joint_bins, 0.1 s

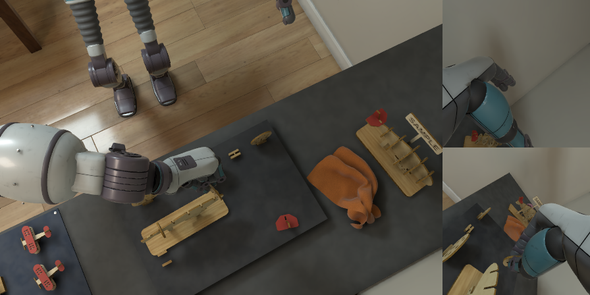R joints 125 26 -94 91 115 -44 -54, 761 145 1011, 29 20 -94, -25 96 13, 0, tips 22 46 153, 26 64 155, 9 56 79. L joints 30 143 20 140 -113 100 24, 567 403 1357, 90 37 -23, 38 -93 0, 119, tips 21 13 152, 30 -130 154, 6 -130 154. Torso joints 389. Camera 965 112 1984, -28 8 -96, 29 96 0

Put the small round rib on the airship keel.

129 128 122 130 123 135 138 0 128 128 128 128 128 128 128 128 128 126 128 128 129 127 128 130 255 128 128 128 128 128 128 128 128 128 131
